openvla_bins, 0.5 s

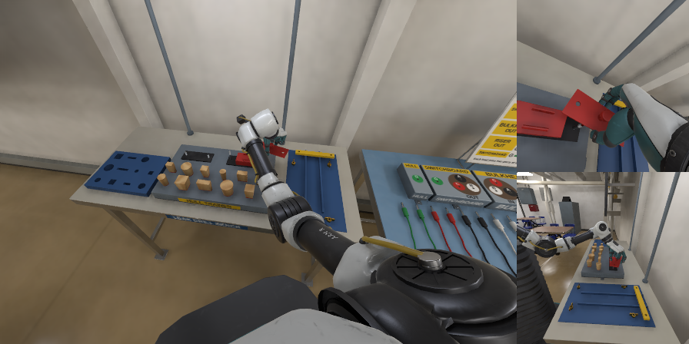R 54 -103 835, 0 66 75, 43 -68 59, 51, tips 15 13 124, 24 79 126, 6 79 125, -10 42 56, -22 42 51. Base. Head -23 49. Camera 672, 0 -66 -75

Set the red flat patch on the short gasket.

131 129 125 129 127 129 97 128 128 128 128 128 128 128 128 128 128 128 128 128 128 128 141 139 136 128 128
